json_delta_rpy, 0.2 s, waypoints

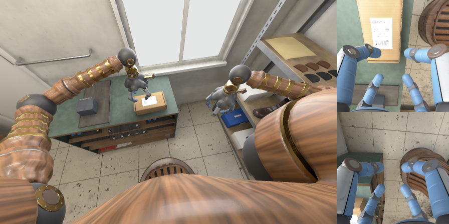R 413 -402 204, 0 0 -100, -72 70 0, 60, tips 0 -40 179, 39 0 179, 0 40 179, -40 0 179. L 621 61 219, 2 0 -100, -69 -72 -2, 75, tips 0 47 178, 48 0 179, 0 -47 179, -47 0 179. Base. Camera 101 -17 842, 48 -11 -87, -22 -98 0

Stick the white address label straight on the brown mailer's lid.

{"done": true}
